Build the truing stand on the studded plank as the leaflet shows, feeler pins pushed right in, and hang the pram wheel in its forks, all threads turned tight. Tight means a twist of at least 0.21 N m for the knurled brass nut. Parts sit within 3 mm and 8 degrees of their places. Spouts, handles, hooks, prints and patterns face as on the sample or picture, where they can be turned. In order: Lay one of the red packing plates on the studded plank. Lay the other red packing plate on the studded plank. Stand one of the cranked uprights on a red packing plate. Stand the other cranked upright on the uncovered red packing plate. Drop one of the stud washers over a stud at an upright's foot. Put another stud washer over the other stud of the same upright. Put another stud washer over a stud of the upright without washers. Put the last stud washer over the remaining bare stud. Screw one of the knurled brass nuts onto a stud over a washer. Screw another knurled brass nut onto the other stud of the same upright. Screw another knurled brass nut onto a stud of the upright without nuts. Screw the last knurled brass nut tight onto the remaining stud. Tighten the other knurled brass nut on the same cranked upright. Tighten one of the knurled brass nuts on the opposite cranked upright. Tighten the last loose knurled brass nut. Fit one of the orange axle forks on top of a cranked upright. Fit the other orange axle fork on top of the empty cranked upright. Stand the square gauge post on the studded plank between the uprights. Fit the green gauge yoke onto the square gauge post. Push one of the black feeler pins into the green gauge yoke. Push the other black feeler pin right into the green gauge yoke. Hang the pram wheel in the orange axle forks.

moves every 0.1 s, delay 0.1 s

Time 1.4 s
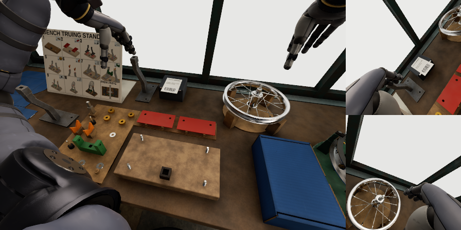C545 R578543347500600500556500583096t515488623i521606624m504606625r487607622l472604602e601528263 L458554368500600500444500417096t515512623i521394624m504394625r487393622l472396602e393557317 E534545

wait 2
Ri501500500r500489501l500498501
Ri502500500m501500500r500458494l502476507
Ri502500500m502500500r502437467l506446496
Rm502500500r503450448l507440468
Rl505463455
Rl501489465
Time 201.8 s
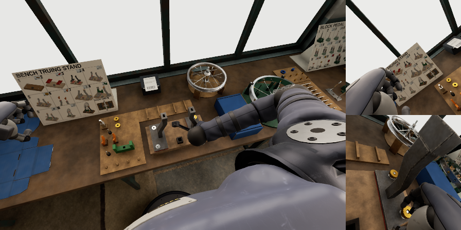C557 R534676335500600500549500587023t515520624i516572625m506544574r490540566l479539559e590589322 L397599306496598520520521404021t517478606i517428608m506457574r490460566l479461560e367552201 E473557

R511499505
R505498505i499499500
R501499503i500498499
hold
Ri500498500
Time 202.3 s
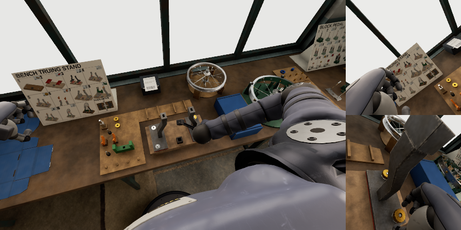C557 R538676337500600500550500587024t515520624i515574625m506544574r490540566l479539559e594587321 L397599306496598520520521404021t517478606i517428608m506457574r490460566l479461560e367552201 E473557

R500500499
R497501495i500499500
R495502490e494504502
R499501488
R504500487
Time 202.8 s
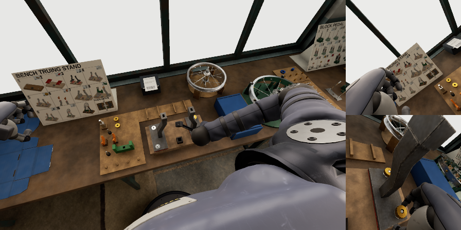C557 R537676335500600500550500587025t515520624i515575625m506544574r490540566l479539559e593588321 L397599306496598520520521404021t517478606i517428608m506457574r490460566l479461560e367552201 E473557

R505501484
R500501483i501494500
R493500485500500500500i501492500
R487500489
R482500496i501491499
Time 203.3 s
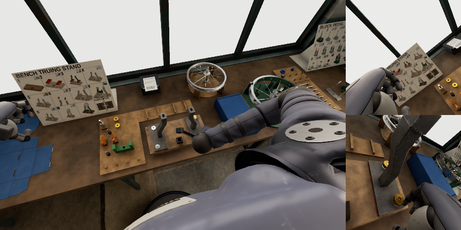C557 R537677328501600500550499587026t515520624i514577626m506544574r490540566l479539559e592590320 L397599306496598520520521404021t517478606i517428608m506457574r490460566l479461560e366552201 E473557

R481499503i502492499
R483500510
R489501513i501500500
R497500515i500503500e496495506
R503499514i499504500
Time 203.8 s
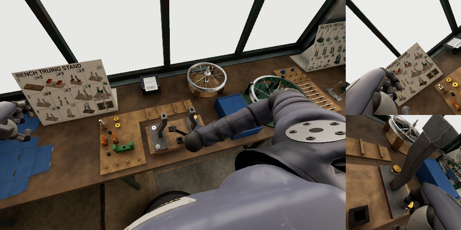C557 R530677330501600500550500587021t515520624i516569625m506544574r490540566l479539559e588593321 L397599306496598520520521404021t517478606i517428608m506457574r490460566l479461560e367552201 E473557

R508500511
R513500508i499504501
R516500503i499504501
R518501496i499504501
R515501489
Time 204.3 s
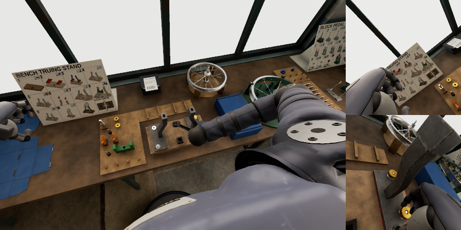C557 R535676335501600500550499587024t515520624i516575626m506544574r490540566l479539559e591589322 L397599306496598520520521404021t517478606i517428608m506457574r490460566l479461560e367552201 E473557

R511500484i499499500
R502500483i499497499
R496501484i500495499
R489500488i500495499
R485499493i501494500
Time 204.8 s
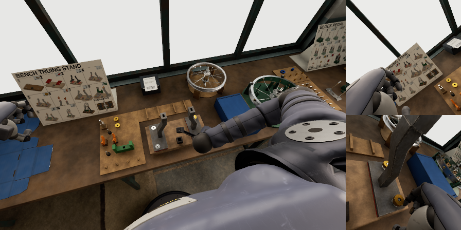C557 R538677328501600500550499587026t515520624i514578625m506544574r490540566l479539559e593590320 L397599306496598520520521404021t517478606i517428608m506457574r490460566l479461560e367552201 E473557

R482499500i502493500
R481500506e486504507
R486500512
R492500516
R500500516i500502500
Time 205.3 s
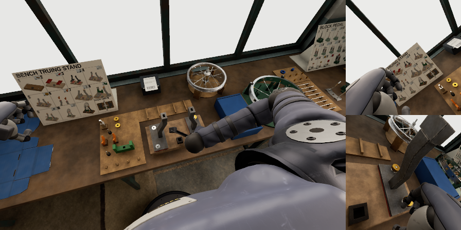C557 R531677329501600500550500587022t515520624i515570625m506544574r490540566l479539559e588593322 L397599306496598520520521404021t517478606i517428608m506457574r490460566l479461560e367552201 E473557

R505500514i499503500
R511500510
R515500506i499504500
R517500499
R517501492i499504500
